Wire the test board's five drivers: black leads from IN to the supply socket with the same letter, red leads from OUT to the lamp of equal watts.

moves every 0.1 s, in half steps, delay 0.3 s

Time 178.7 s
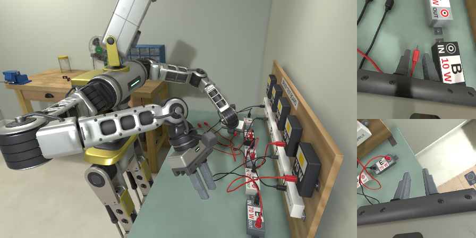C526 R520599350539588473443500418027e431554339 L578652512533574558587500450027e527581537

L500500500
L500498500500500500473
hold
L500500500
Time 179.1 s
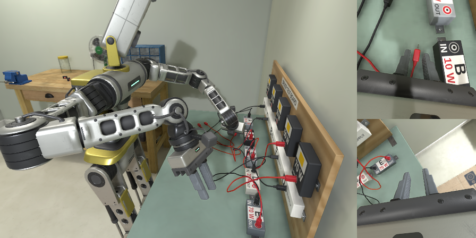C526 R520599350539588473443500418027e431554339 L578653512533574558587500450027e526582536

hold
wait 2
L502470500500508500500
L502438502500520500500
L503424506500528500500
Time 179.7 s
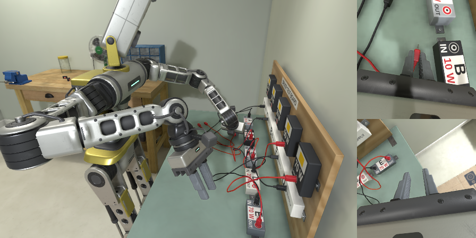C526 R520599350539588473443500418027e431554339 L578653512533574558587500450012e526582536

L505424508500534500500
L509422509500536500500
L509422511500538500500
L511424513502538500500e476450557
